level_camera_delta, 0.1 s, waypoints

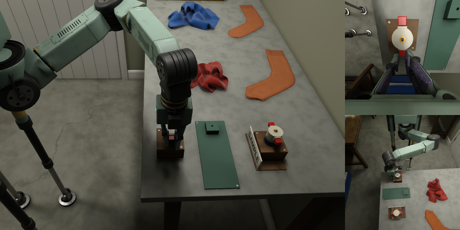R 21 588 458, 0 100 0, 100 0 5, 15. Base. Camera 683, 3 73 68, 100 -4 0

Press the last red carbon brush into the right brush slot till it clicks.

R500500497500500500485 B500500500
